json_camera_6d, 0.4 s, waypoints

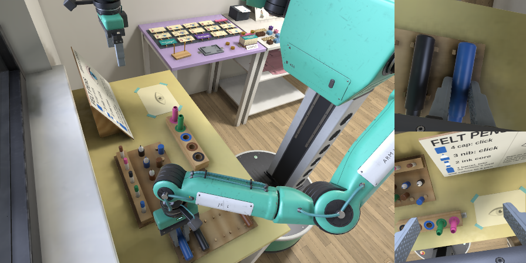R -249 -243 742, -8 68 72, -46 -67 58, 110. L -46 305 688, 9 87 48, -88 29 -36, 22. Base. Camera 733, 8 -69 -72
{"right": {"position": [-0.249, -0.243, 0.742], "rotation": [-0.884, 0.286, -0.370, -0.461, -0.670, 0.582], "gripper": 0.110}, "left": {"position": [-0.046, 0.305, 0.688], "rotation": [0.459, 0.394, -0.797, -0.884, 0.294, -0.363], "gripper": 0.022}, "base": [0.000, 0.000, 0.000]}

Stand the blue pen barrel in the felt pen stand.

{"right": {"position": [-0.249, -0.243, 0.742], "rotation": [-0.884, 0.286, -0.370, -0.461, -0.670, 0.582], "gripper": 0.110}, "left": {"position": [-0.045, 0.290, 0.674], "rotation": [0.460, 0.398, -0.794, -0.884, 0.291, -0.367], "gripper": 0.000}, "base": [0.000, 0.000, 0.000]}
